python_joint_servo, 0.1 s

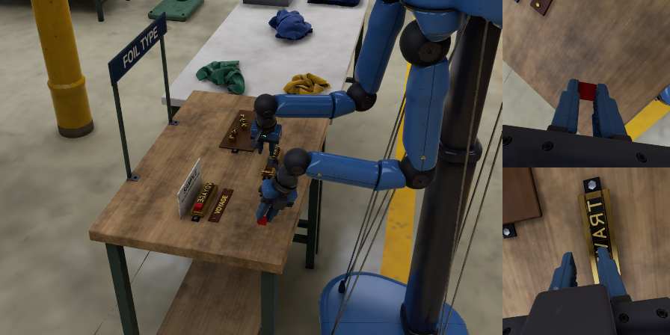R joints -16 5 94 -19 -104 117, 450 -181 64, -1 -33 -95, -97 24 -8, 29. L joints 0 -11 113 7 -78 102, 452 188 79, 39 -11 -91, -91 -22 -36, 21. Torso joints 816. Base. Camera 436 1527 1171, 3 -82 -57, -100 -3 -2
right.servo_j([-0.281, 0.082, 1.647, -0.327, -1.818, 2.038])
right.gripper.move(0.029)
left.servo_j([-0.008, -0.193, 1.964, 0.114, -1.367, 1.782])
left.gripper.move(0.021)
torso.move(0.816)
base.move(0.000, 0.000, 0.000)

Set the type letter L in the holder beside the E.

right.servo_j([-0.197, 0.090, 1.648, -0.365, -1.722, 1.995])
left.servo_j([-0.008, -0.192, 1.962, 0.114, -1.367, 1.782])
left.gripper.move(0.000)
